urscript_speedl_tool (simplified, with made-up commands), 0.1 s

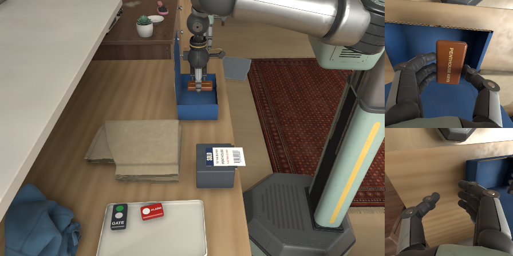R 43 575 1265, -1 97 -26, -2 -26 -97, 36, tips 0 -28 145, 23 27 147, 0 26 147, -23 26 147. L 14 610 1005, 0 100 0, -2 0 -100, 48, tips 0 34 145, 23 -32 146, 0 -32 146, -23 -32 146. Base. Camera 721, -1 64 77, 100 1 0

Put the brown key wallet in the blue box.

right: speedl(in_tool([0.000, 0.000, 0.000, 0.00, 0.00, 0.00]), a=5)
right: rq_move(181)
right: set_thumb([0.000, 0.000, 0.000])
right: set_index([0.000, 0.000, 0.000])
right: set_middle([0.000, 0.000, 0.000])
right: set_ring([0.000, 0.000, 0.000])
left: speedl(in_tool([-0.003, 0.009, 0.100, 0.00, 0.00, 0.00]), a=5)
left: rq_move(187)
left: set_thumb([0.000, 0.000, 0.000])
left: set_index([0.000, 0.000, 0.000])
left: set_middle([0.000, 0.000, 0.000])
left: set_ring([0.000, 0.000, 0.000])
set_base([0.000, 0.000, 0.00])
